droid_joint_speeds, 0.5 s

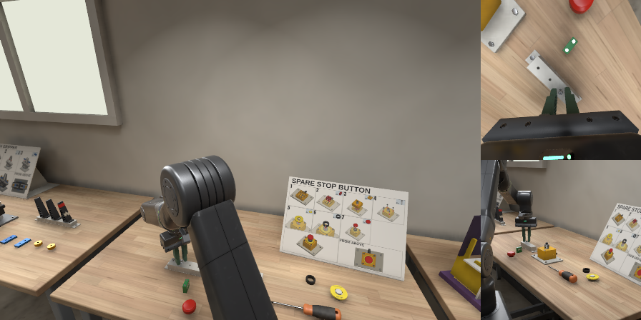R joints -63 47 68 0 65 0, 381 494 47, 0 0 -100, -89 45 0, 15. Torso joints 416. Base. Camera -85 43 639, 85 40 -34, 43 -90 0

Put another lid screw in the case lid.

[0.00, -0.07, -0.05, 0.00, 0.11, -0.03, 1.00, 0.000, 0.000, 0.000, 0.000]
